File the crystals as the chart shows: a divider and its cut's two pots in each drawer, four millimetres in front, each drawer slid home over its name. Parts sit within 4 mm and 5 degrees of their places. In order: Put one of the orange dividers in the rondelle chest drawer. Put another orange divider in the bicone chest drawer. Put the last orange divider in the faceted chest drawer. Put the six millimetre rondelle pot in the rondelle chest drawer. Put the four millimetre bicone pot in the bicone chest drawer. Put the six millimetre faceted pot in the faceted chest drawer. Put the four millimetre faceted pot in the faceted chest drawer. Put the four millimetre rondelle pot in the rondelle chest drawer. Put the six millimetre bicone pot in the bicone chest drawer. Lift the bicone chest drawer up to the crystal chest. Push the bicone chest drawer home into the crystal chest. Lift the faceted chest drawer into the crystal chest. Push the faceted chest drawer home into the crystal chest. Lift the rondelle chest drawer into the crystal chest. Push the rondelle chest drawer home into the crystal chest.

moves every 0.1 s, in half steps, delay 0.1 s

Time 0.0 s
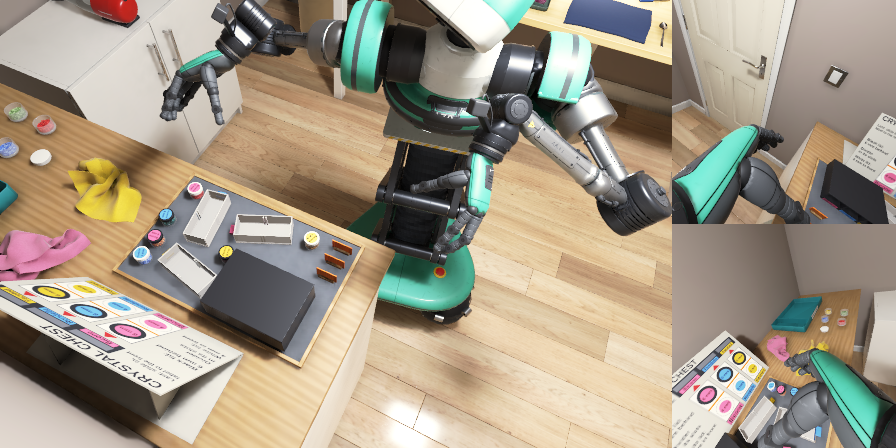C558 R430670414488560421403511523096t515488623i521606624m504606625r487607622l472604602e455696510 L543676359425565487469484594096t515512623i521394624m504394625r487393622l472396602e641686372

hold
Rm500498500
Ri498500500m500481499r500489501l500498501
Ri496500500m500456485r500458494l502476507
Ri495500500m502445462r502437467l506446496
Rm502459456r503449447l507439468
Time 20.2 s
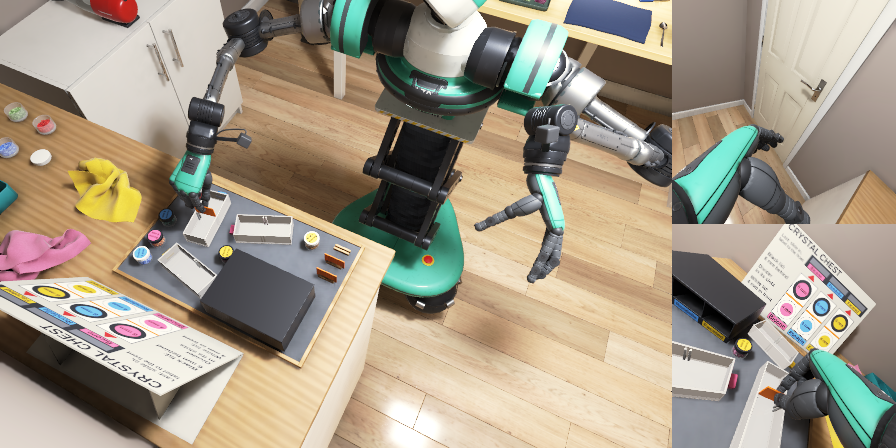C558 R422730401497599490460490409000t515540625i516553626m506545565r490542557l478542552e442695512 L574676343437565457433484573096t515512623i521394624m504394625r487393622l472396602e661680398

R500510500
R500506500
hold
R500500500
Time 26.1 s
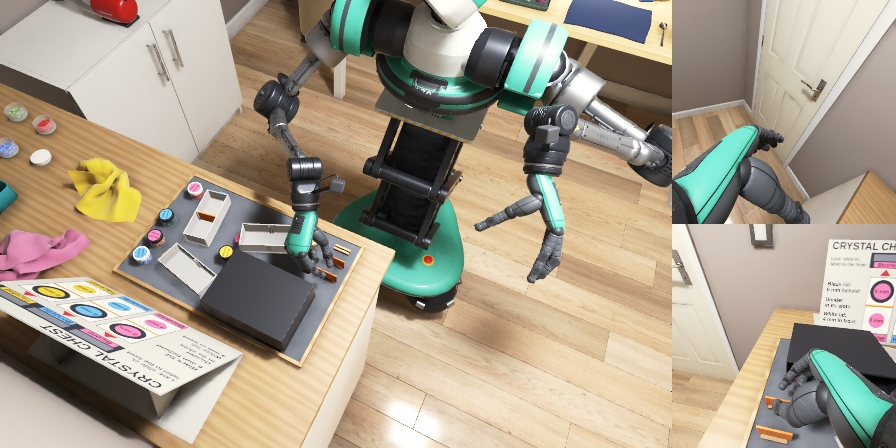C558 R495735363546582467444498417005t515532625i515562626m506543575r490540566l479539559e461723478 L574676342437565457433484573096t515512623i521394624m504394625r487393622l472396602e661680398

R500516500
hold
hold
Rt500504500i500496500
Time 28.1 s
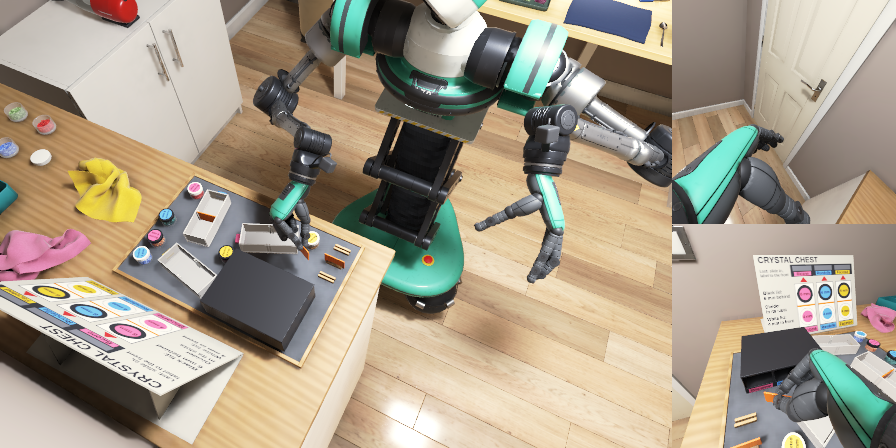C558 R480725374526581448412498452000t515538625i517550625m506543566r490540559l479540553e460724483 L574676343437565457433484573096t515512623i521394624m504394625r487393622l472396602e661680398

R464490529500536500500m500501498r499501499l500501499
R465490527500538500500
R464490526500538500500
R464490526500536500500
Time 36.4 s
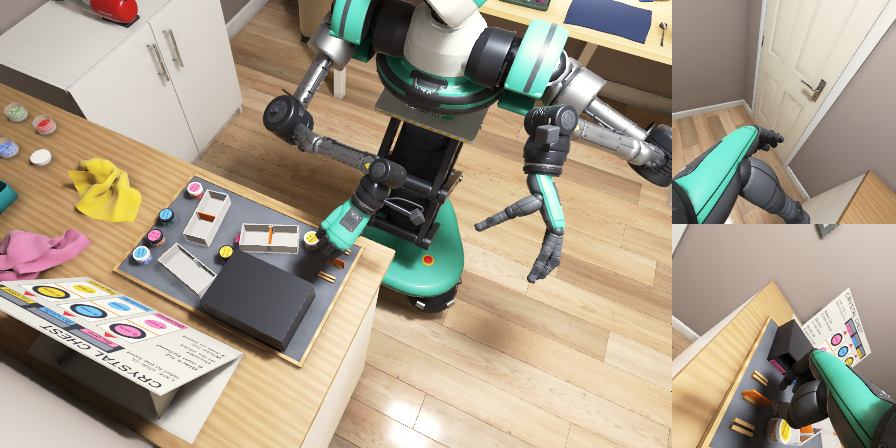C558 R500731371466594509448489415005t515532624i515561626m507543574r490540566l478539559e472709449 L574676342437565457433484573096t515512623i521394624m504394625r487393622l472396602e661680398

R503510499
R500506500
hold
hold
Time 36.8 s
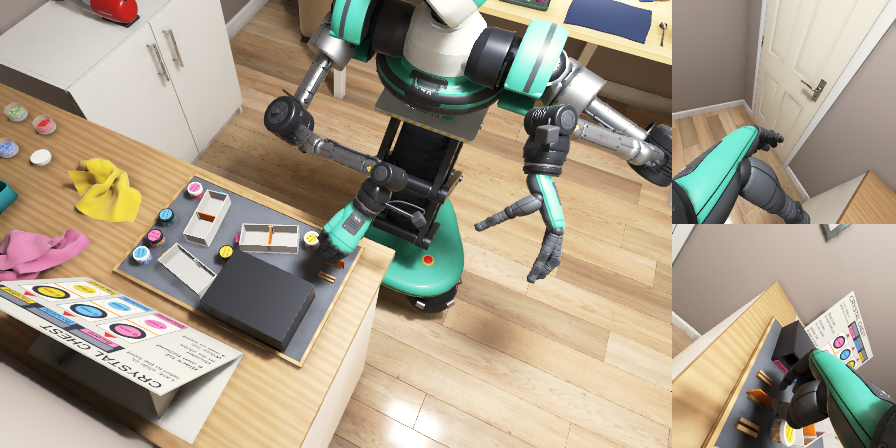C558 R500733371465593509450489414005t515532624i515561626m507543574r490540566l478539559e473710449 L574676343437565457433484573096t515512623i521394624m504394625r487393622l472396602e661680398

R500500500
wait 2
R503512504500498500500
R504524505498498499500
R503528504498498499500e494506508
R500526500
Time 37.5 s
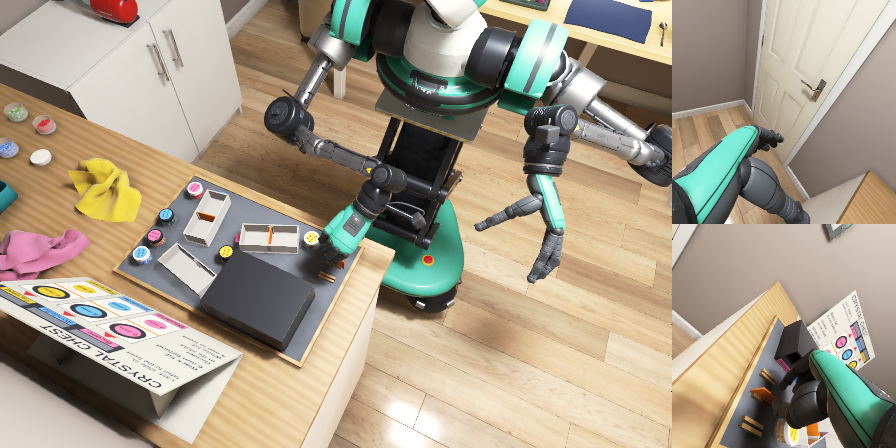C558 R501736371465593508450489414005t515532624i515561626m507543574r490540566l478539559e472711450 L574676342437565457433484573096t515512623i521394624m504394625r487393622l472396602e661680398

R500516500
hold
hold
Rt500503500i501495499
Rt500505500i501493500
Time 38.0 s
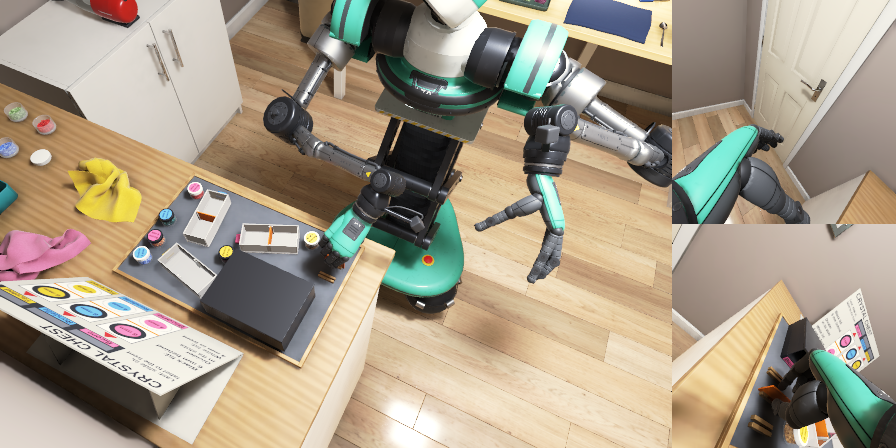C558 R501739371465593508451489414005t515532624i515561626m507543574r490540566l478539559e472712451 L574676342437565457433484573096t515512623i521394624m504394625r487393622l472396602e661680398

hold
Rt500504500i501495500
Rt500504500i501495499
Rt500504500
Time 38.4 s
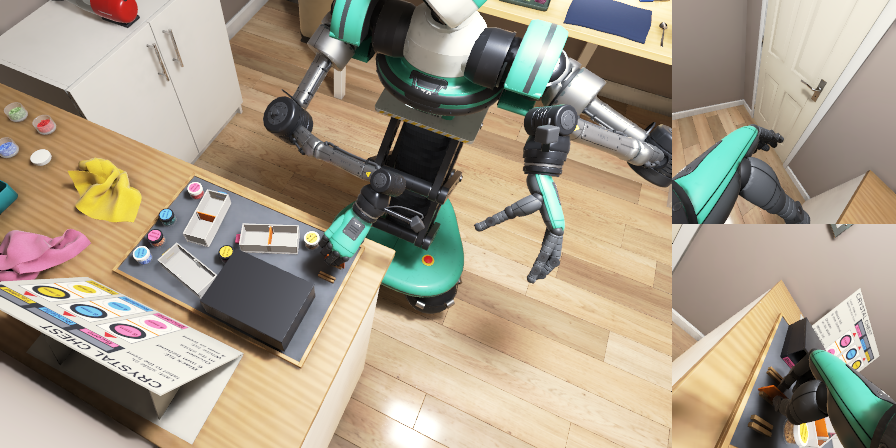C558 R501739371465593508451489414000t515537624i516554626m507543574r490540566l478539559e472712451 L574676342437565457433484573096t515512623i521394624m504394625r487393622l472396602e661680398

R500496500t500501500i500498500
R500486500t500504498i500495498m500500499r500500499
R498472499t501506497i501492497m500500497r500500497l501500497
R497450501t501507497
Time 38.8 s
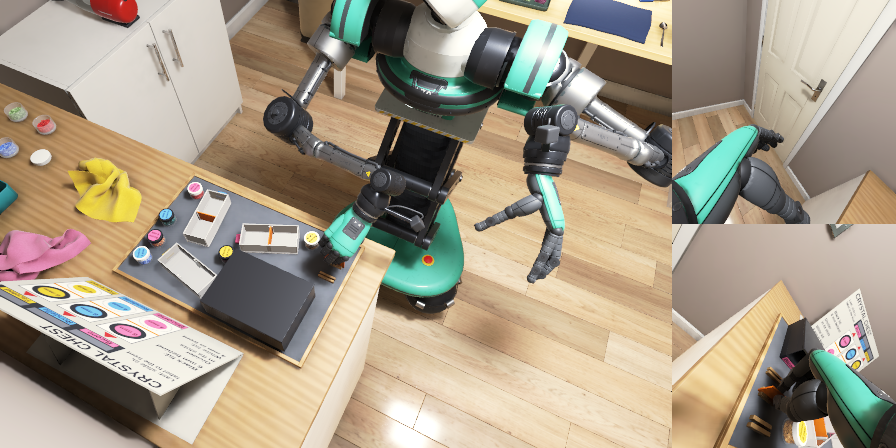C558 R501738371465593508451489414000t515538625i517553626m507543574r490540566l478539559e472712451 L574676342437565457433484573096t515512623i521394624m504394625r487393622l472396602e661680398

R491434500500496500500t501508498i501493498m500500497r500500497
R470432497500484500500m500500497r500500497l501501498
R445442498502474501500m500500497l501501498
R428462498500468500500m500500497r500500497l500500498
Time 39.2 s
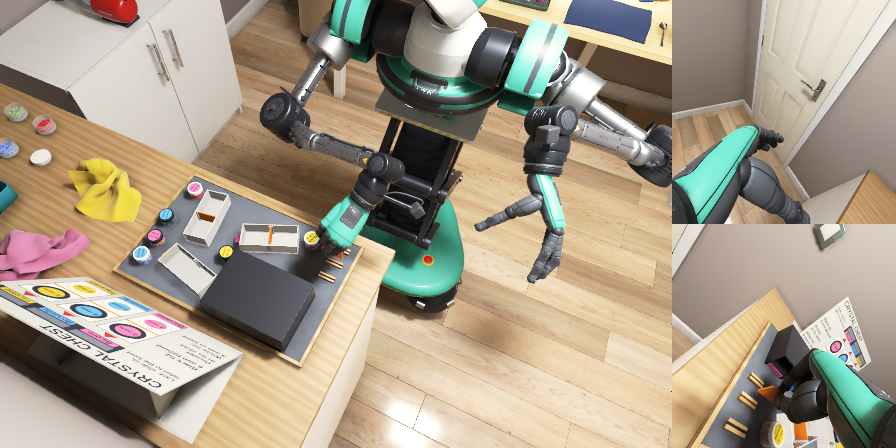C558 R498726371465593506455489411000t515539624i517552626m507543570r490540562l479539556e469707450 L574676342437564457433484573096t515512623i521394624m504394625r487393622l472396602e661680398

R422480497500464500500m500500497r500501497l500500498
R420492498500462500500e438484566
R420494496500462500500m500501498l500501498
R420496496501462498500
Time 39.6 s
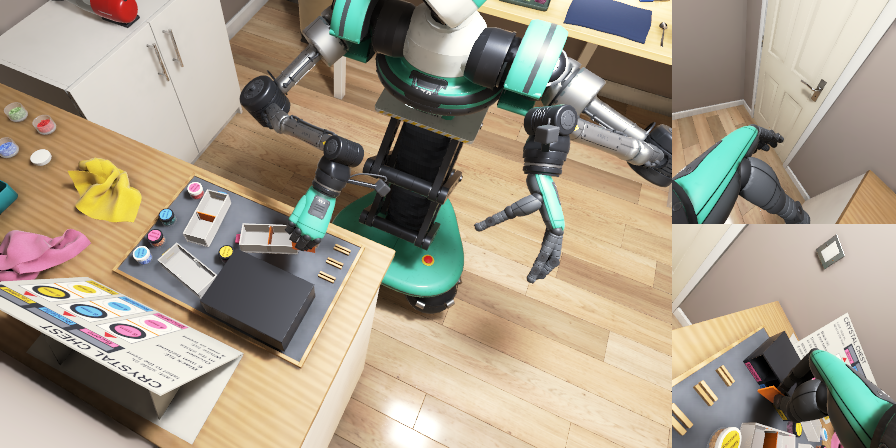C558 R482721370464593497479489403000t515539624i517552626m507543567r490541559l479540553e456704461 L574676343437565457433484573096t515512623i521394624m504394625r487393622l472396602e661680398

R419496495501462498500m500501498r500501499l500501499
R418494497498462499500
R418494497498462499500
R418496497501462498500
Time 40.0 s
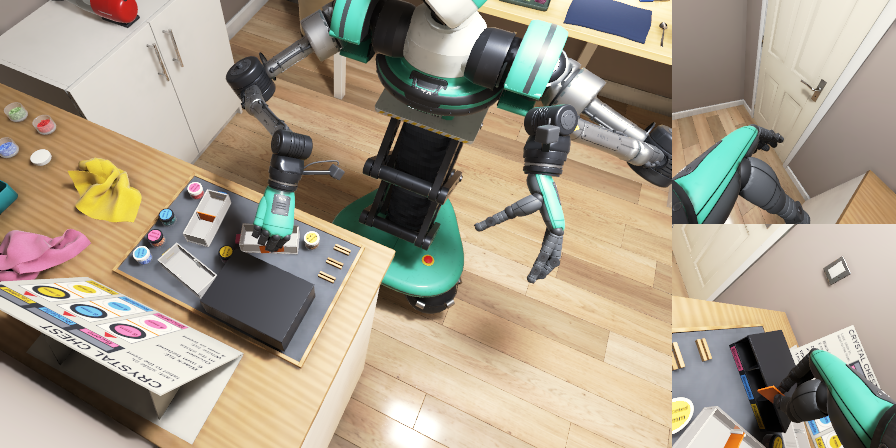C558 R465719369466593487507489401000t515539624i517552626m507545565r490541558l478541552e448700474 L574676342437564457433484573096t515512623i521394624m504394625r487393622l472396602e661680398

R419496495501462498500
R417494494498462499500
R417494494500462500500
R419494495500462500500
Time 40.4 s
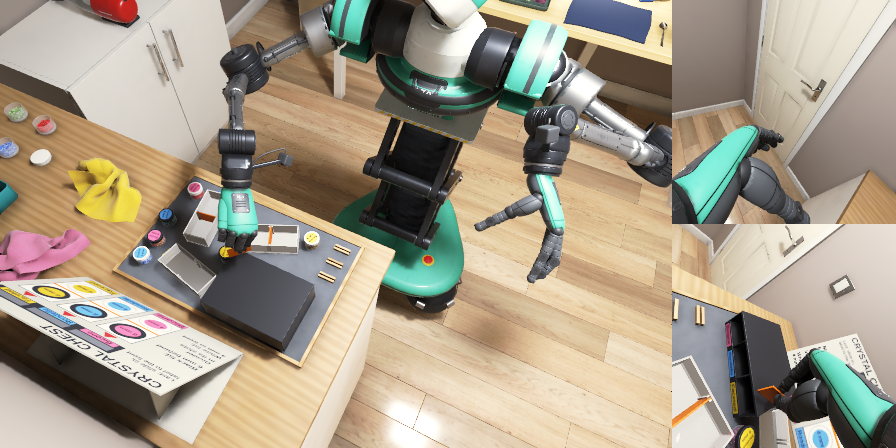C558 R448718367471593479534490407000t515539624i517552626m507545564r490542558l478541552e444697480 L574676343437565457433484573096t515512623i521394624m504394625r487393622l472396602e661680397

R419494495500462500500
R419494495500462500500
R419498495499462502500
R428520496499466502500
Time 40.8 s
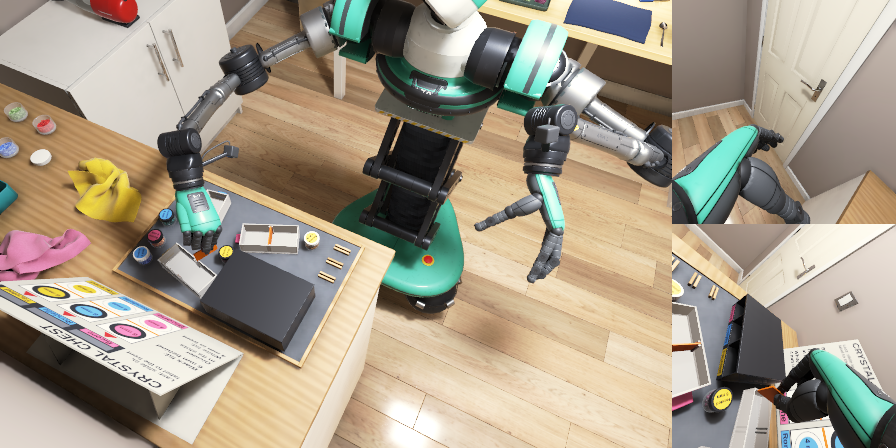C558 R430717366479594472559489420000t515539624i517552626m507545564r490542558l478541552e445694475 L574676343437565457433484573096t515512623i521394624m504394625r487393622l472396602e661680397

R441540496499472502500
R465546497500484500500
R486538501500494500500
R496524503
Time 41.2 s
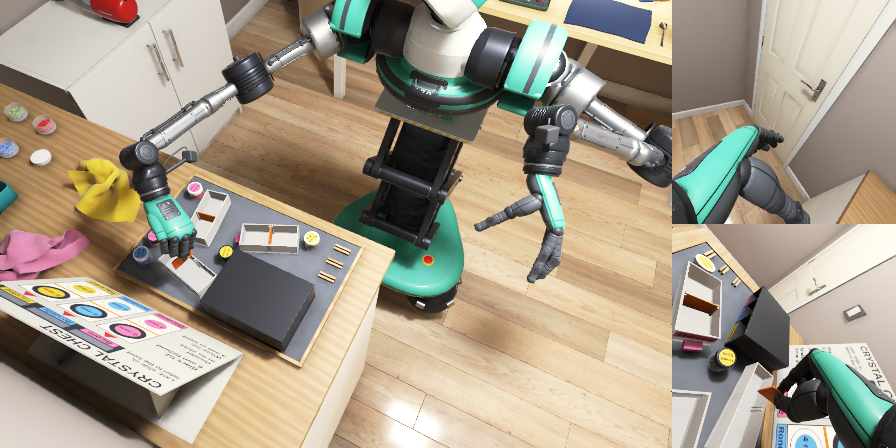C558 R419724365485593468574489433000t515539624i517552626m507545564r490542558l478541552e450691464 L574676342437565457433484573096t515512623i521394624m504394625r487393622l472396602e661680397

R499514502501500503500
hold
R500502500
hold
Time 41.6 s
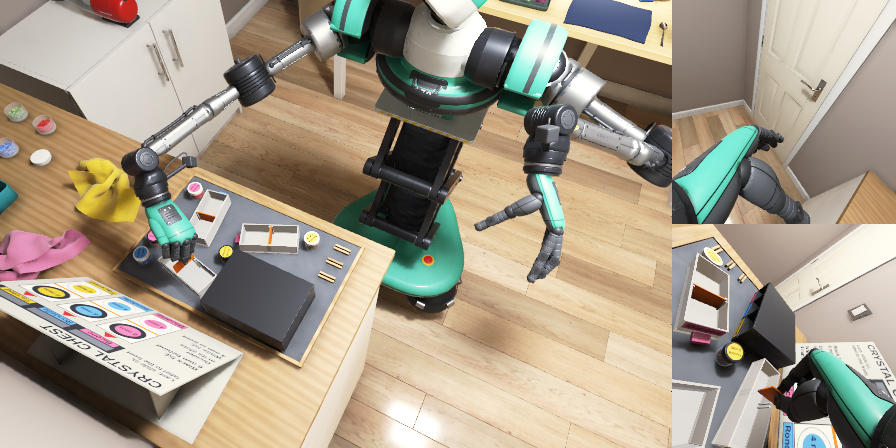C558 R418728365484593468574489434000t515539624i517552626m507545564r490542558l478541552e450692463 L574676343437565457433484573096t515512623i521394624m504394625r487393622l472396602e661680397

hold
R500500500
hold
R500500500
R499502502497500496500
R499506502497502494500
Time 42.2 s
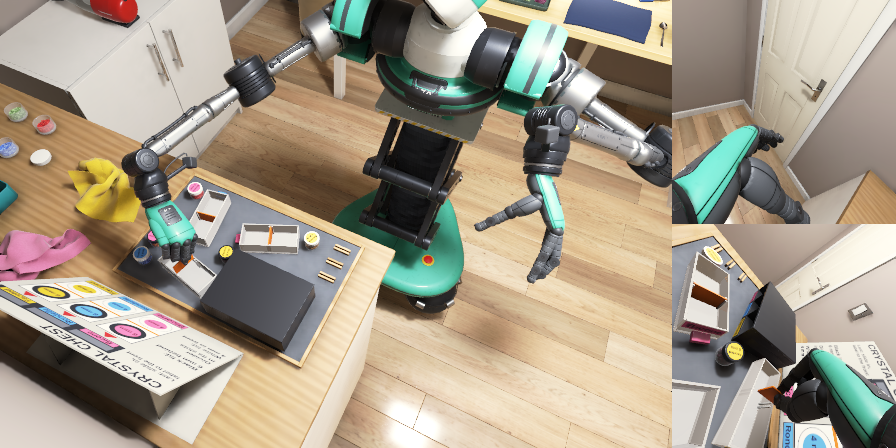C558 R418728365485593468574489434000t515539624i517552626m507545564r490542558l478541552e450692463 L574676342437565457433484573096t515512623i521394624m504394625r487393622l472396602e661680397

R499510502497502494500
R499514502496500495500
R499514502
R500512500
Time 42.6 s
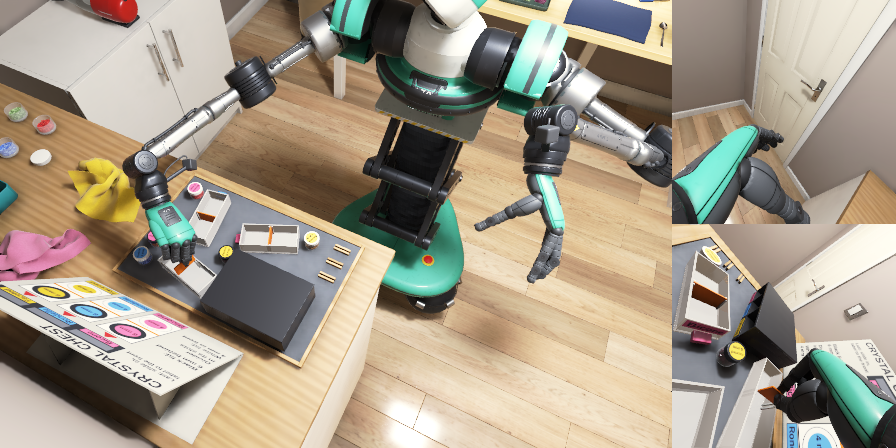C558 R418730365488593465573484434000t515539624i517552626m507545564r490542558l478541552e450693464 L574676343437565457433484573096t515512623i521394624m504394625r487393622l472396602e661680397

R500510500
R502506501
hold
R499500502
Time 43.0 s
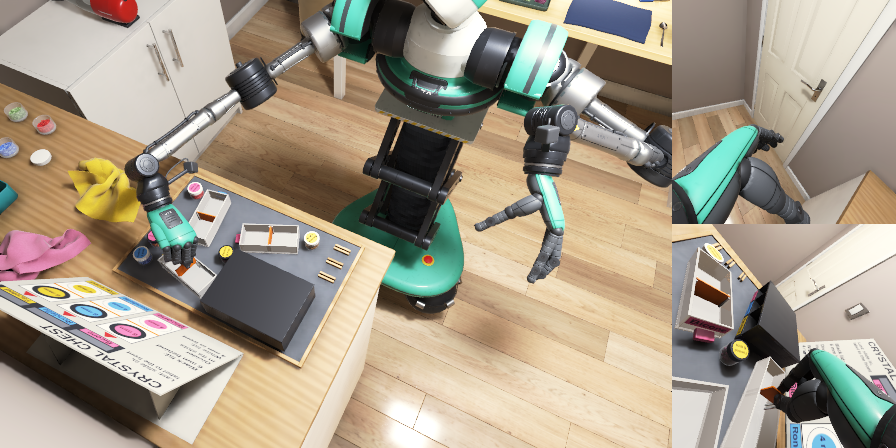C558 R418732365488593465573484434000t515539624i517552626m507545564r490542558l478541552e451694464 L574676342437565457433484573096t515512623i521394624m504394625r487393622l472396602e661680397

hold
R500500500
hold
hold
R500506500
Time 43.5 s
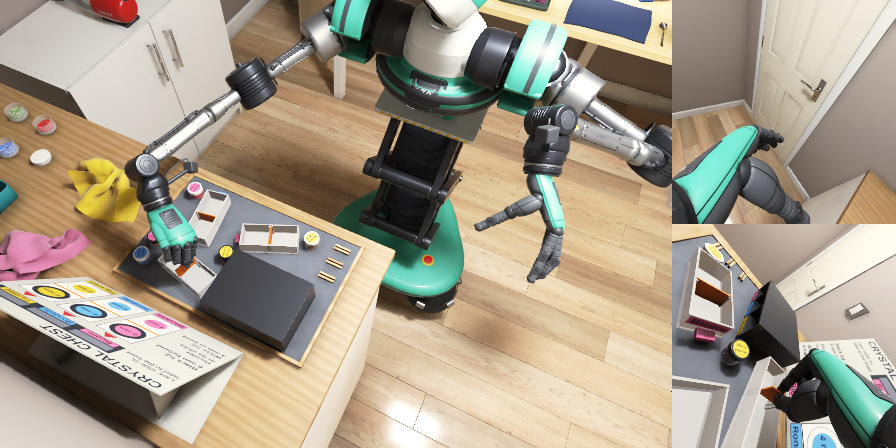C558 R418732365488593465573484434000t515539624i517552626m507545564r490542558l478541552e451694464 L574676342437565457433484573096t515512623i521394624m504394625r487393622l472396602e661680397

R500514500
R502520501
R502522501
R500520500
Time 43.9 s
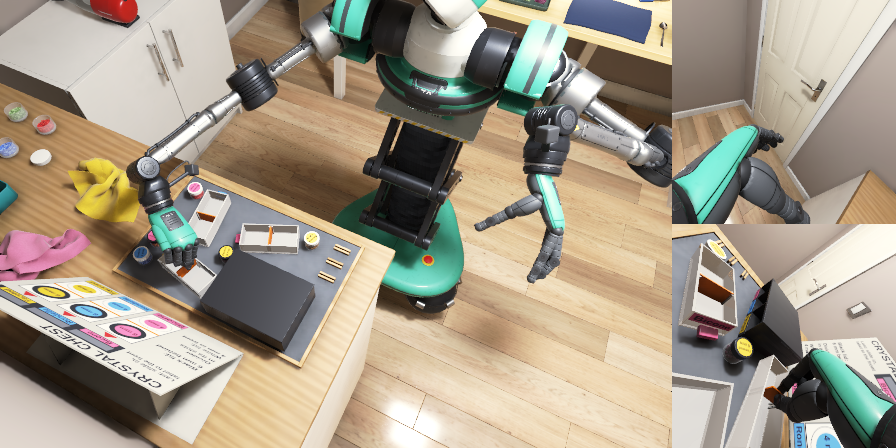C558 R418735365488593465573484434000t515539624i517552626m507545564r490542558l478541552e451695464 L574676343437565457433484573096t515512623i521394624m504394625r487393622l472396602e661680397

R500518500t500505498i501494498r500501500
Rt500502499i500498499r500501500
Rt500499500i500501500r500499500
Ri500502500r500499500
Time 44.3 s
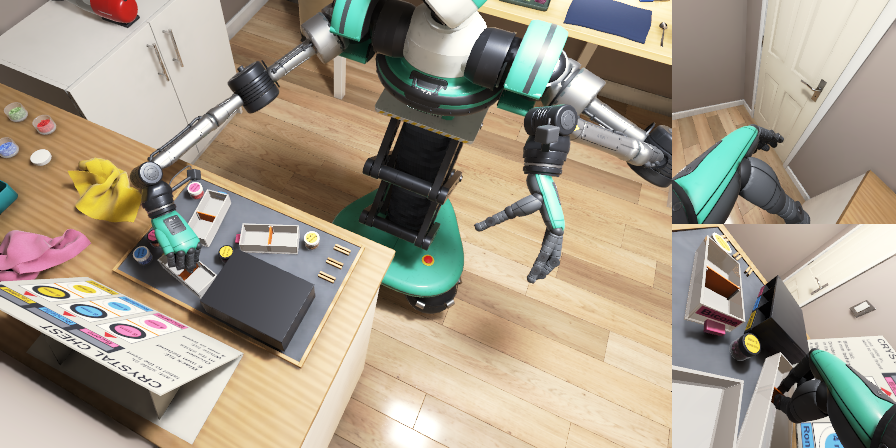C558 R418739365488593465573484434000t515538624i517552626m507545564r490542558l478541552e452697463 L574676343437565457433484573096t515512623i521394624m504394625r487393622l472396602e661680397

Rt501498500i500502500
Rt501497500i500502500
R500500500t500494500i499507500m500500502r500500501l500500501
Ri499507500m500498504r500498503
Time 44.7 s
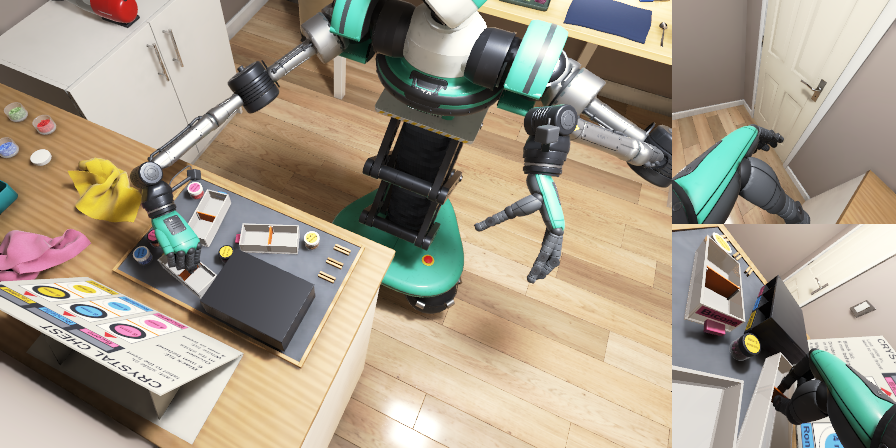C558 R418739365488593465573484434000t515536624i516554626m507545564r490541558l478541552e452697463 L574676343437565457433484573096t515512623i521394624m504394625r487393622l472396602e661680397

Rt500498500m500498505r500499506l501497503
Rm500500503l501497504
Rm500500502
Rm500500502r500500502
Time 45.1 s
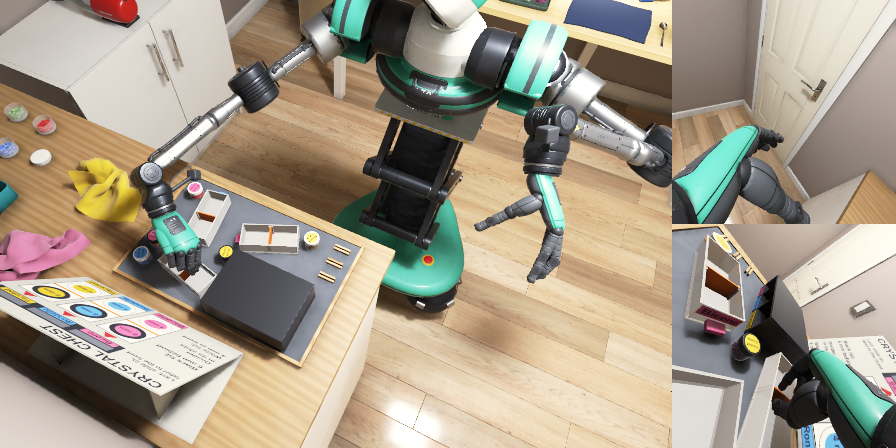C558 R418739365488593465573484434005t515532624i516561626m507543569r490540563l479539555e452696463 L574676343437565457433484573096t515512623i521394624m504394625r487393622l472396602e661680397

Rr500500502l500500502
Rm500500502
Rm500500502
R499498502m500500502l500501501
R499488502m499500502
R499474502501502498500t500499500i500501500m499501502l500501501
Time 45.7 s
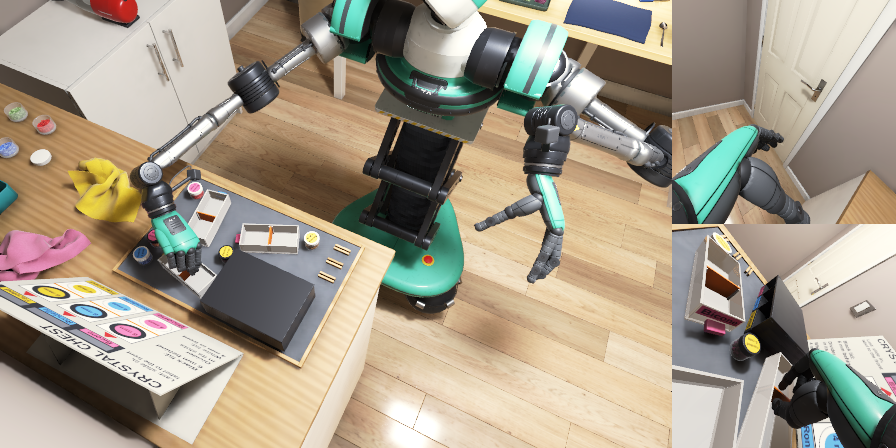C558 R418739365488593465573484434004t515532624i516561626m507543573r490540566l479539559e452696463 L574676342437565457433484573096t515512623i521394624m504394625r487393622l472396602e661680397

R493458512504506497500
R485450528508510498500t500497500i500503500e477482531
R475462543512516495500t500496500i499503500e475484539
R470480552514520494500t500498500
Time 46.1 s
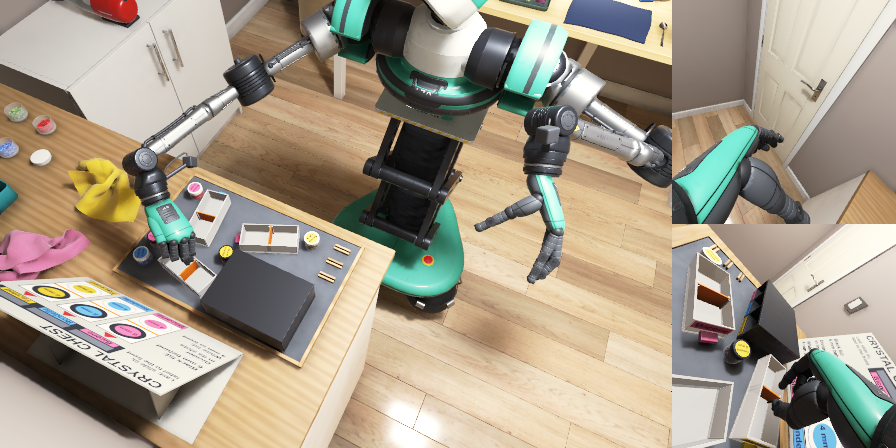C558 R416730369488594469569486429008t515531624i516563626m506544574r490540566l479539559e449694467 L574676342437565457433484573096t515512623i521394624m504394625r487393622l472396602e661681397

R468494556515522492500t500495500i499505500
R469496554514522491500t500498500i500502500
R469498554514520491500t500494500i500506500
R468498556514520491500t500499500i500502500
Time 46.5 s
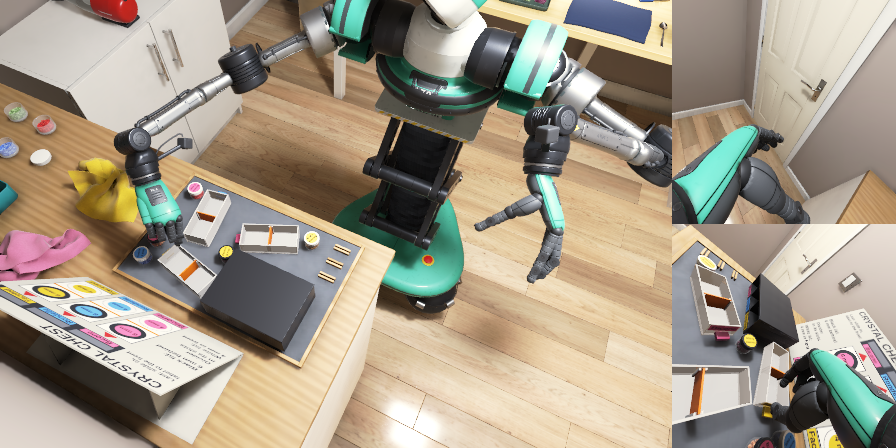C558 R409729381490598481556490418013t515527624i515566626m506544575r490540566l479539559e445693475 L574676343437565457433484573096t515512623i521394624m504394625r487393622l472396602e661680398

R466496555515522490500t500494500i500507500
R466496555515522490500t500498500i500502500
R466500555513520489500t500493500i500507500
R470502552512520490500t500498500i499501500
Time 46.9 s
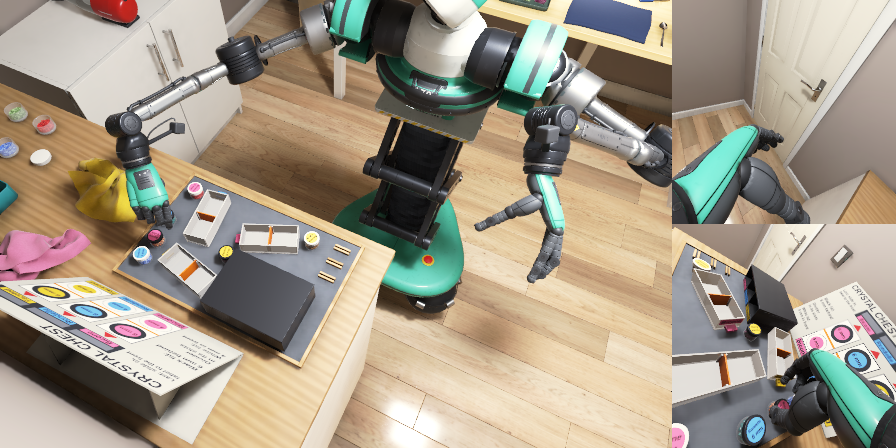C558 R402728393495600493542495409021t515522624i515572626m506544575r490540566l479539559e442692482 L574676343437565457433484573096t515512623i521394624m504394625r487393622l472396602e661680398

R477510540509516491500t500494500i499506500
R486516526507510495500
R493514512i500503500
R498508504
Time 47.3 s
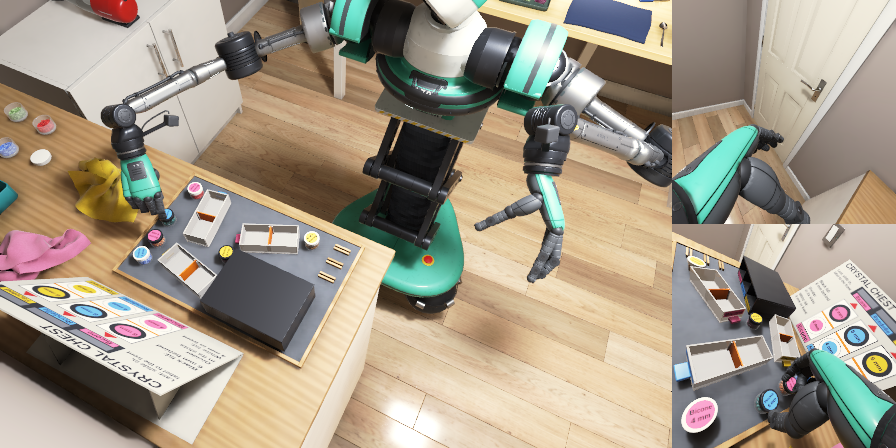C558 R398731401500600499533499405029t515516624i515577626m506544575r490540566l479539559e441692486 L574676343437565457433484573096t515512623i521394624m504394625r487393622l472396602e661680398

R500504500
R500502500
hold
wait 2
R501506498
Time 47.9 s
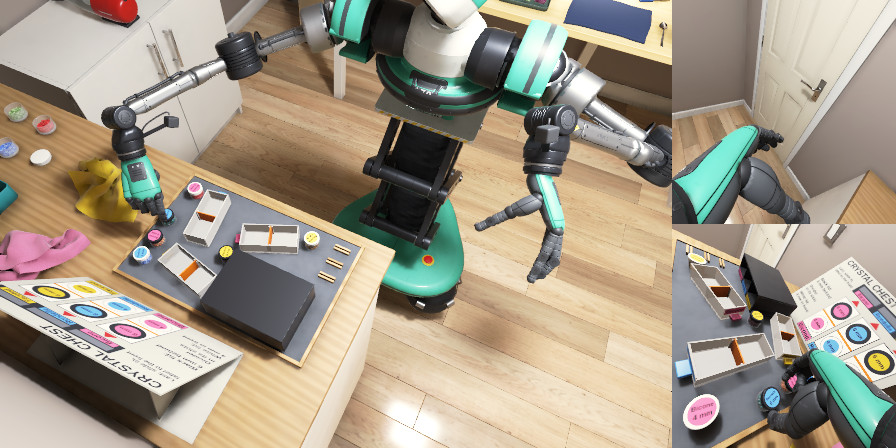C558 R398732401500600499533499406030t515516624i515578626m506544575r490540566l479539559e442692486 L574676343437565457433484573096t515512623i521394624m504394625r487393622l472396602e661680397

R501514498
R500524500
R500530500
R500526500
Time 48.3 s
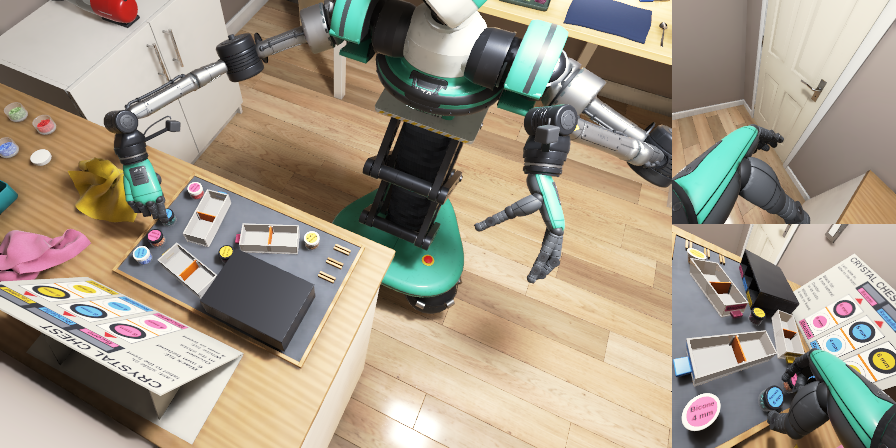C558 R398736401500600499533499406030t515516624i515578626m506544575r490540566l479539559e442693485 L574676343437565457433484573096t515512623i521394624m504394625r487393622l472396602e661680397

R500516500
R499508502
hold
R500500500
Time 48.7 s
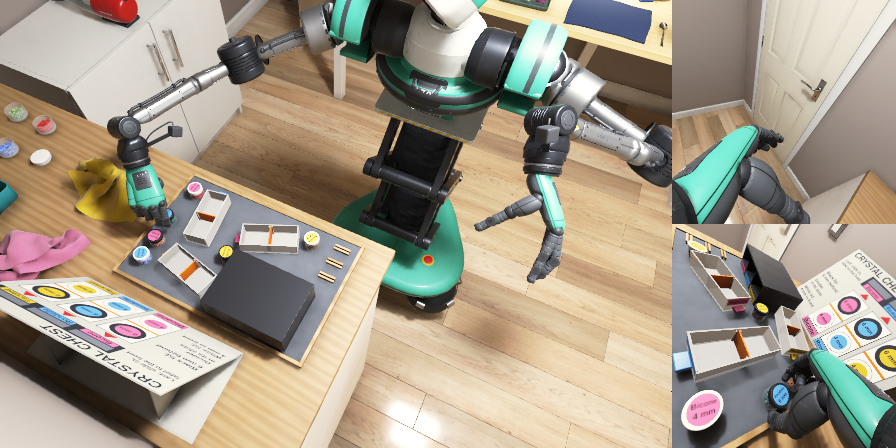C558 R398739401500600499533499406030t515516624i515578626m506544575r490540566l479539559e442694485 L574676343437565457433484573096t515512623i521394624m504394625r487393622l472396602e661680397

Rt500504500i500496500
Rt500506500i500494500
Ri500494500
Rt500504500i500494499
Rt500504500i500494499
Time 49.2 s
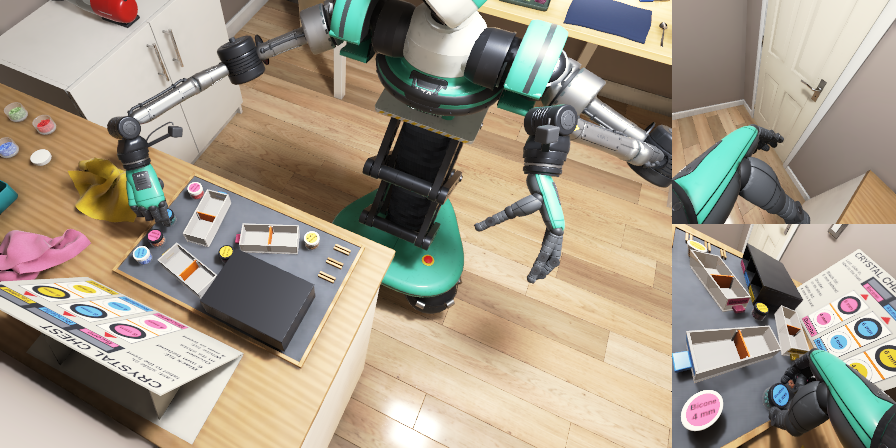C558 R398739401500600499533499406022t515521624i515572626m506544574r490540566l479539559e442694485 L574676343437565457433484573096t515512623i521394624m504394625r487393622l472396602e661680398

Ri500494500
Rt500501500i500499500
Rt501505499i501495499m500500498r500500499l500500499
R500498500t501507498i501493498m500500497r500500497l501500497
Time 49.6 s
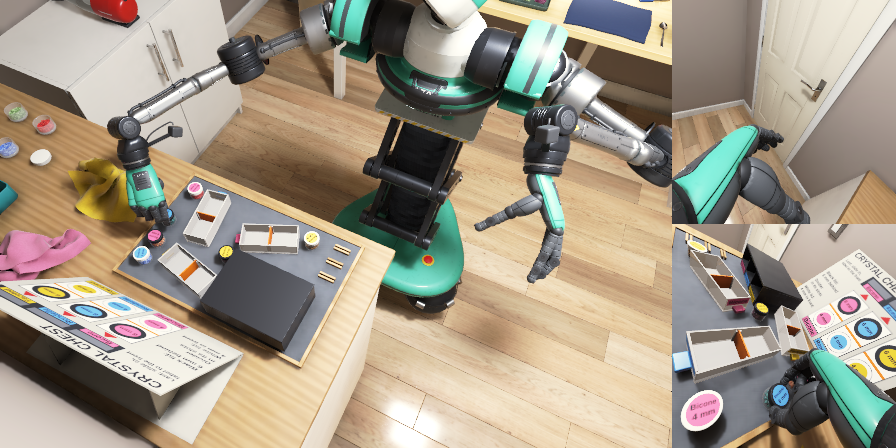C558 R398739401500600499533499406020t515522625i515570626m506544574r490540566l479539559e442694485 L574676343437565457433484573096t515512623i521394624m504394625r487393622l472396602e661680398

R500488500
R503474499t500508499i500492499m500500497r500500497
R516454495m500500497r500500497l500500498e492482514
R533440488m500500497l500500498
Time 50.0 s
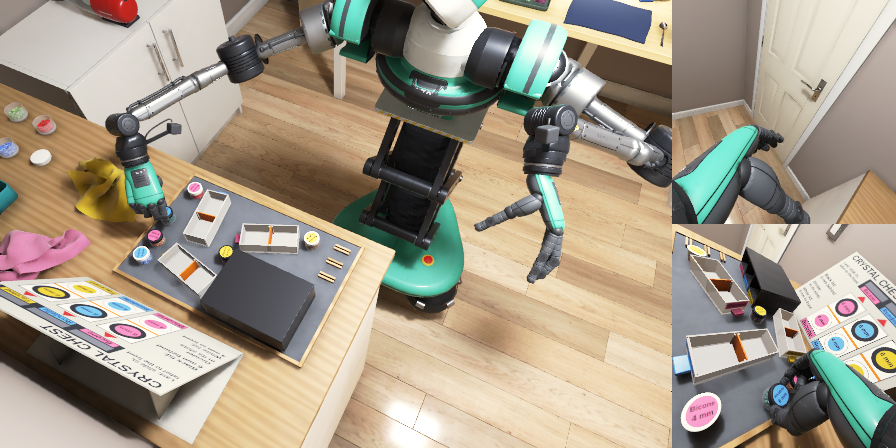C558 R398735401500600499533499405018t515523624i515569626m506544571r491540562l479539556e442694485 L574676342437565457433484573096t515512623i521394624m504394625r487393622l472396602e661680397

R559442479i501492498m500500497r500500497l500501498
R579454472
R583472472m500500497r499501498l500501498
R573488473499502497500
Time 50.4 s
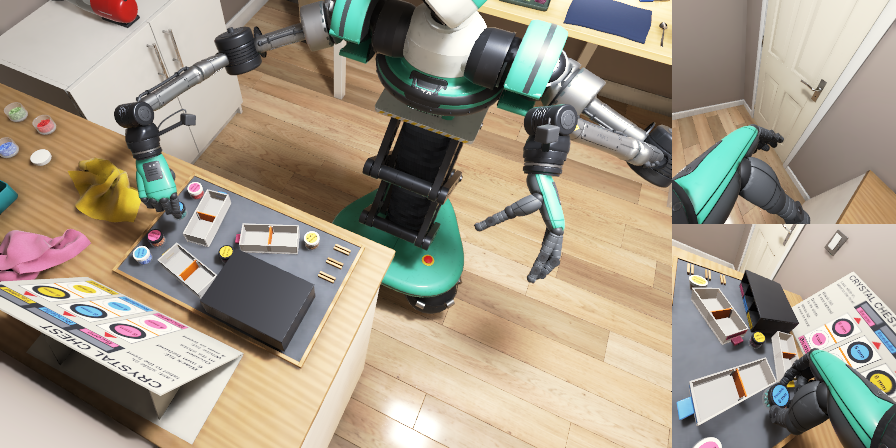C558 R412724396499600499533499406018t515523624i515568625m506544567r491540559l479540554e441691490 L574676343437565457433484573096t515512623i521394624m504394625r487393622l472396602e661681397

R549506481m500500497r500501498l500501498
R524520490
R508520498
R502512501m500501499r499502499
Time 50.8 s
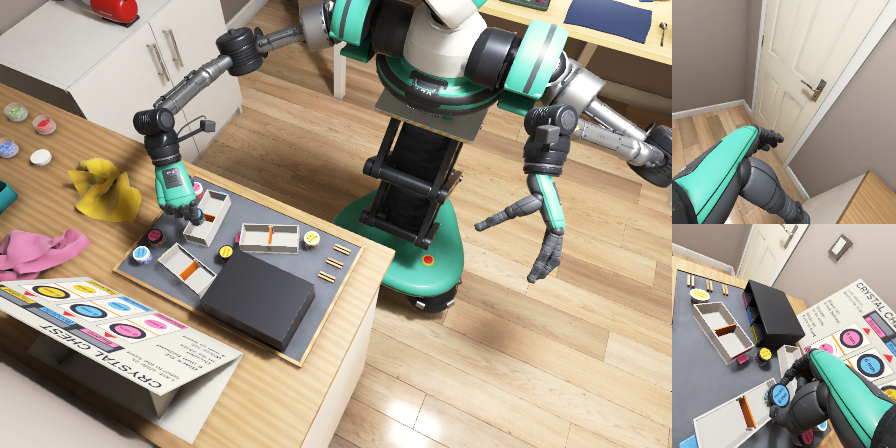C558 R420726392500600499532499405018t515523625i515568625m506544564r490541557l478541552e441693491 L574676342437565457433484573096t515512623i521394624m504394625r487393622l472396602e661681397

hold
hold
R500500500
hold
hold
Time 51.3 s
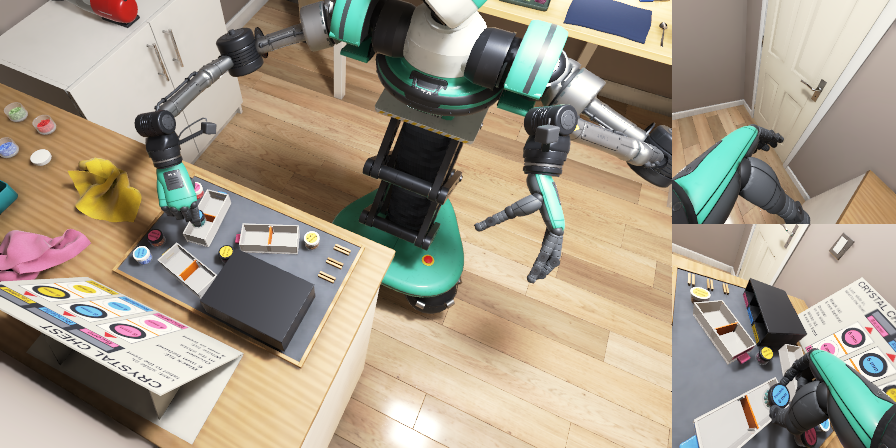C558 R421727393500600499532499405019t515523625i515568625m506545563r490543556l478541552e441694491 L574676343437565457433484573096t515512623i521394624m504394625r487393622l472396602e661681397

hold
R500508500501500503500
R500518500
R502528501501498503500
R500532500
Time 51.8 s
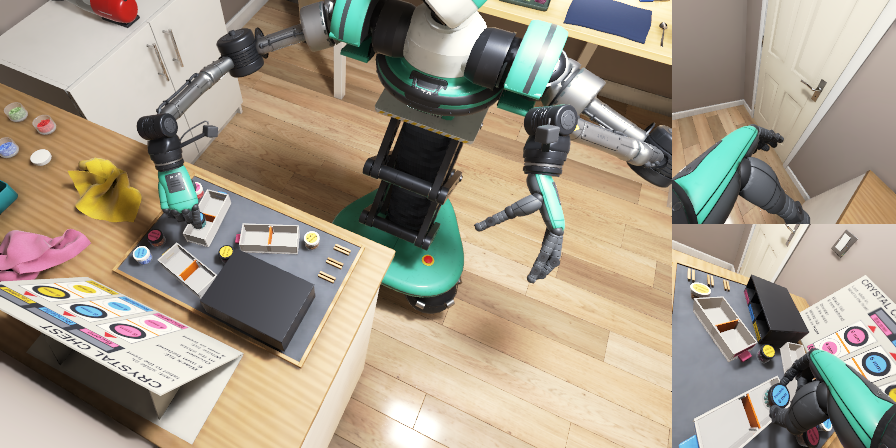C558 R420730392499600499532500405019t515523625i515568625m506545563r490543556l478541552e441694491 L574676343437565457433484573096t515512623i521394624m504394625r487393622l472396602e661681397

R500532500
R500528500
R502522501
R502514501t501506499i501495499
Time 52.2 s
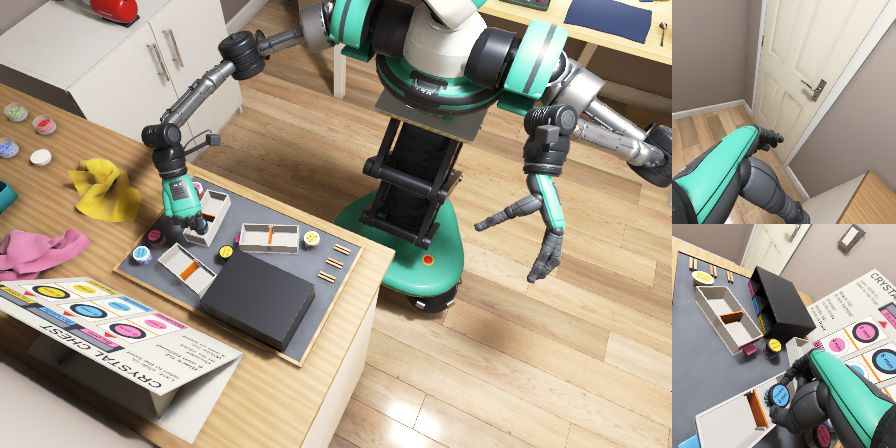C558 R420737392499600499533500405019t515523625i515568625m506545563r490543556l478541552e442696492 L574676343437565457433484573096t515512623i521394624m504394625r487393622l472396602e661681397

R500506500t500502500i500498500
Rt500499500i500501500
Rt500499500i500501500
Rt500498500i500502500
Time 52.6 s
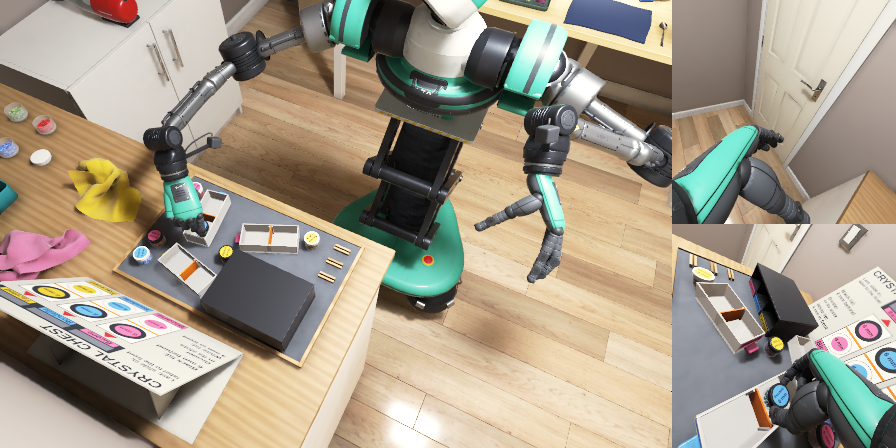C558 R421738392498600499533500405021t515521625i515570626m506545563r490543556l478541552e442697492 L574676343437565457433484573096t515512623i521394624m504394625r487393622l472396602e661681397

Rt500498500i500502500
Rt500498500
Rt500499500i500502500m500499503r500499502l500499502
Rt500501500m500499507r501497503l500500503
Rt500501500m500498507r500498506l500499503
Rm500500506
